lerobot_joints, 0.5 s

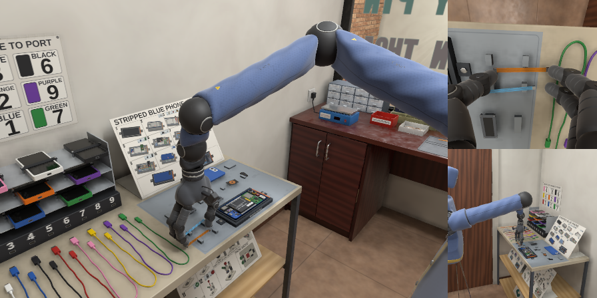R joints 109 6 -111 98 -68 16 87, 704 145 30, -1 2 -100, -9 100 2, 78, tips 0 -51 177, 15 50 178, -15 50 178. Torso joints 569. Base. Camera 84 557 636, 69 -58 -42, -65 -76 -1
{"j1.pos": 109.2, "j2.pos": 5.9, "j3.pos": -111.2, "j4.pos": 98.1, "j5.pos": -67.6, "j6.pos": 16.4, "j7.pos": 87.0, "grip.pos": 52, "thumb_x.pos": 0.0, "thumb_y.pos": -51.5, "thumb_z.pos": 176.6, "index_x.pos": 15.2, "index_y.pos": 49.5, "index_z.pos": 177.8, "middle_x.pos": -15.2, "middle_y.pos": 49.5, "middle_z.pos": 177.9, "t1.pos": 569.4, "forward.pos": 0.0, "left.pos": 0.0, "turn_left.pos": 0.0}

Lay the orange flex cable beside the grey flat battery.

{"j1.pos": 108.6, "j2.pos": 5.8, "j3.pos": -111.4, "j4.pos": 98.0, "j5.pos": -67.4, "j6.pos": 15.7, "j7.pos": 87.0, "grip.pos": 52, "thumb_x.pos": 0.0, "thumb_y.pos": -52.0, "thumb_z.pos": 176.5, "index_x.pos": 15.2, "index_y.pos": 49.9, "index_z.pos": 177.8, "middle_x.pos": -15.2, "middle_y.pos": 50.1, "middle_z.pos": 177.8, "t1.pos": 569.5, "forward.pos": 0.0, "left.pos": 0.0, "turn_left.pos": 0.0}
